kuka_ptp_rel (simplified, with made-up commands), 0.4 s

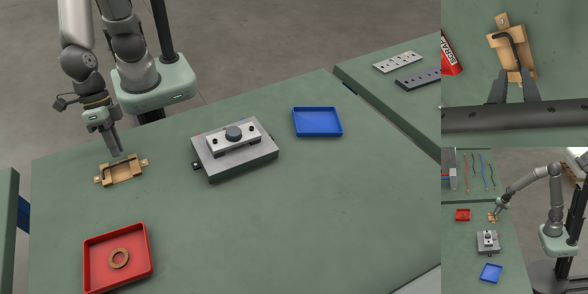R joints 15 5 -6 128 29 22 -123, 481 -126 916, 48 0 -88, -86 21 -47, 20. Torso joints 406. Camera 990 -27 1443, -59 22 -77, 39 92 -4

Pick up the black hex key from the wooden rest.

PTP_REL {A1 3.21, A2 0.22, A3 1.24, A4 1.14, A5 5.41, A6 -1.38, A7 -17.37}
